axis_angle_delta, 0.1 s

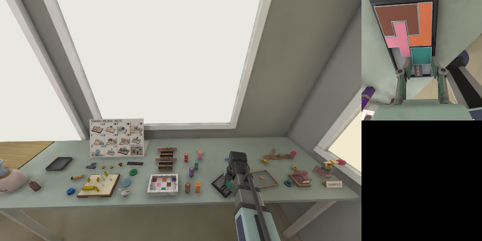R 545 218 32, 0 0 -100, -35 -94 0, 42. Base. Camera 30 220 740, 71 48 -51, 56 -83 0

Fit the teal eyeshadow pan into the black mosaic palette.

gripper: 5.3
base: 0.0 0.0 0.0
